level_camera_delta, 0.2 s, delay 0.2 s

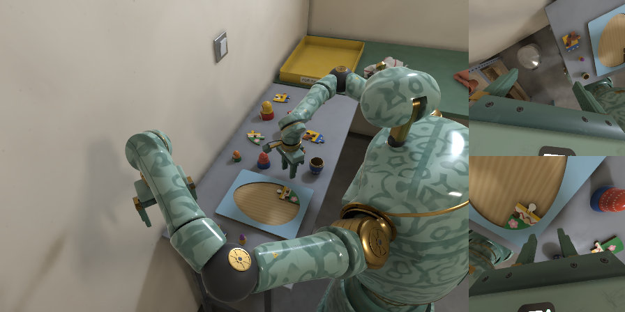R 134 861 823, -1 100 0, -42 -1 91, 42. L -206 630 484, 0 100 1, 90 -1 43, 110. Base. Camera 939, -5 68 73, 100 8 0

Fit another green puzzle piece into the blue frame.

R521485616501418499500 L500500500 B500500500
